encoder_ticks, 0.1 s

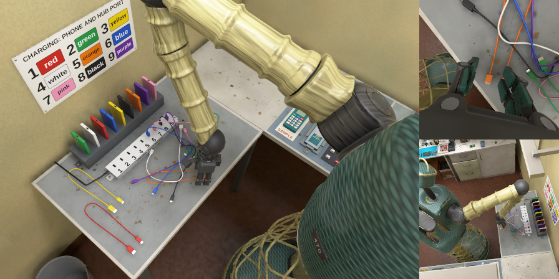R joints 116 38 -10 138 8 32 143, 352 -392 50, 7 -1 -100, -14 -99 0, 52. Torso joints 806. Camera 506 108 1117, -17 -51 -84, -98 20 7
3370,2476,1934,3618,2138,2407,3672,52,806

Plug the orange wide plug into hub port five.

3367,2477,1936,3616,2138,2406,3671,52,805
